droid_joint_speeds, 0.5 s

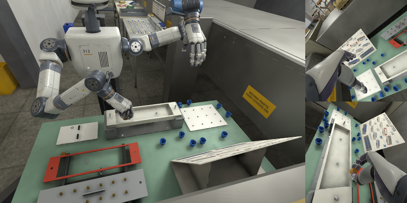R joints 59 7 -54 105 54 -89 12, 464 112 146, -1 -1 -100, 42 91 -1, 13, tips 15 33 124, 24 61 125, 6 61 124, -10 43 56, -22 42 51. L joints 21 104 20 111 103 -89 25, 401 422 401, 0 0 -100, -100 0 0, 96, tips 15 12 123, 21 -106 124, 4 -106 125, -13 -107 122, -28 -104 102. Torso joints 632. Base. Camera 990 97 690, -73 21 -65, 24 97 5

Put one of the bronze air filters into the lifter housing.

[0.34, -0.46, -0.45, -0.47, 0.05, 0.35, 0.25, 1.00, 0.000, 0.000, 0.000, 0.000, 0.000, 0.000, 0.000, 0.000, 0.000, 0.000, 0.000, 0.000, 0.000, 0.000, 0.000, 0.00, -0.01, 0.00, 0.00, 0.00, 0.00, 0.00, 0.00, 0.000, 0.000, 0.000, 0.000, 0.000, 0.000, 0.000, 0.000, 0.000, 0.000, 0.000, 0.000, 0.000, 0.000, 0.000, 0.001, 0.000, 0.000, 0.000]
